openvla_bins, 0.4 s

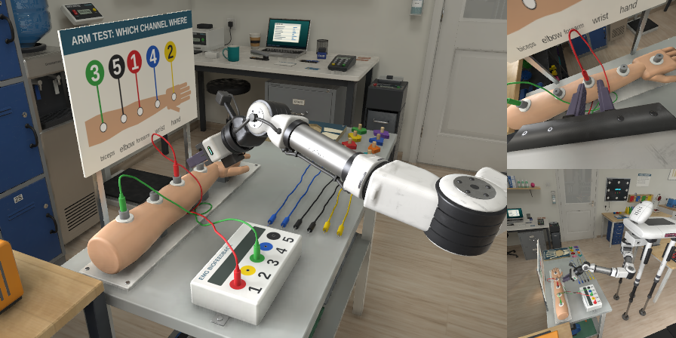R -121 -21 946, -67 31 67, 58 -35 74, 21. Base. Camera 540, 0 -91 -42

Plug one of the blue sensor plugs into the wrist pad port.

148 117 122 101 176 117 49 128 128 128
